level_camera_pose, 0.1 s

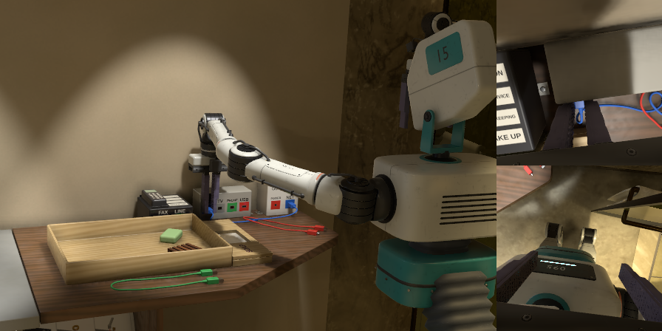R 486 284 1869, 0 100 0, 94 0 35, 128. L -90 600 2058, -1 100 0, 92 1 40, 15. Base. Camera 642, 1 22 98, 100 -4 0
R621571717500600500594500535128 L478650764499600500592501540015 B500500500

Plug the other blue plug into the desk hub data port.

L478650764500600500592501540027
